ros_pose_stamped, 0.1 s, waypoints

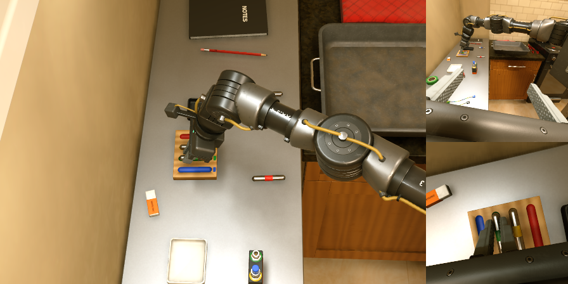R 622 -718 32, 40 -5 -91, -13 -99 0, 12. L 480 34 295, -25 -95 -21, -95 28 -14, 110. Camera 575 6 1242, -1 -53 -85, -99 11 -6
right_pose: {position: {x: 0.6219, y: -0.7176, z: 0.0315}, orientation: {x: 0.976, y: -0.065, z: 0.208, w: 0.014}}
right_gripper: {position: 0.0117}
left_pose: {position: {x: 0.4804, y: 0.0336, z: 0.2946}, orientation: {x: 0.427, y: -0.650, z: 0.420, w: 0.468}}
left_gripper: {position: 0.1100}

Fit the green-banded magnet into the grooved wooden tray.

right_pose: {position: {x: 0.6220, y: -0.7176, z: 0.0320}, orientation: {x: 0.976, y: -0.066, z: 0.205, w: 0.015}}
right_gripper: {position: 0.0000}
left_pose: {position: {x: 0.4803, y: 0.0338, z: 0.2948}, orientation: {x: 0.427, y: -0.650, z: 0.420, w: 0.468}}
